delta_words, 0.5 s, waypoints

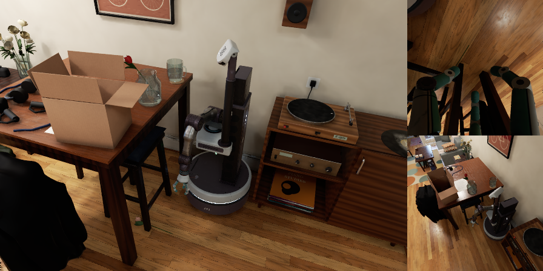R -96 1318 1201, -10 98 -19, -27 -21 -94, 56, tips 0 -35 123, 30 18 123, -30 17 123. Camera 1729, 2 59 81, 100 -3 0

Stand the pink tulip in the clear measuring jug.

R down 100 away 1 open 1t500500500i500500499m500500500
